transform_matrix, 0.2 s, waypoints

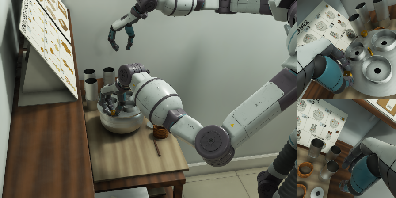R 801 -325 275, -1 0 -100, 100 6 -1, 32, tips 21 31 153, 34 84 155, 9 84 154. L 777 48 148, 0 0 -100, -89 46 0, 11, tips 26 -44 152, 34 -77 154, 7 -72 153. Base. Camera 451 1608 1174, 10 -85 -52, -99 -12 1
right matrix: -0.058 0.998 -0.010 0.801 0.998 0.057 -0.002 -0.325 -0.001 -0.010 -1.000 0.275; gripper: 0.032; thumb: 0.021 0.031 0.153; index: 0.034 0.084 0.155; middle: 0.009 0.084 0.154
left matrix: -0.464 -0.886 -0.003 0.777 -0.886 0.464 0.000 0.048 0.001 0.002 -1.000 0.148; gripper: 0.011; thumb: 0.026 -0.044 0.152; index: 0.034 -0.077 0.154; middle: 0.007 -0.072 0.153
base: 0.000 0.000 0.000

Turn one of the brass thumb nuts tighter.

right matrix: -0.057 0.998 -0.010 0.800 0.998 0.057 -0.002 -0.325 -0.001 -0.010 -1.000 0.275
left matrix: -0.470 -0.883 -0.003 0.776 -0.883 0.470 0.001 0.049 0.000 0.003 -1.000 0.150; gripper: 0.000; thumb: 0.017 -0.072 0.139; index: 0.031 -0.059 0.147; middle: 0.007 -0.061 0.147
